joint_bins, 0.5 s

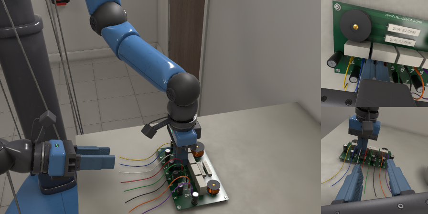R joints -19 18 54 81 -61 55, 521 139 981, 11 96 -27, 93 0 38, 44. L joints 15 14 71 0 -85 66, 501 333 879, 0 0 -100, 99 -15 0, 5. Torso joints 845. Camera 1047 53 1502, -75 31 -59, 38 92 0

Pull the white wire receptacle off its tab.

128 127 130 128 128 129 120 128 126 137 128 122 128 0 128
